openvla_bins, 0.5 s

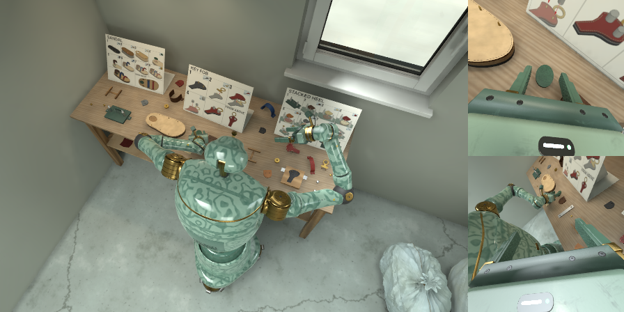R 227 -99 1404, -79 -1 61, 55 -44 71, 110. L -216 -138 1853, -10 -43 90, 99 -11 6, 56. Base. Camera 1589, -1 -48 -88

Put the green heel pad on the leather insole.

128 128 128 128 128 128 255 126 127 144 128 127 128 129 128 128 128
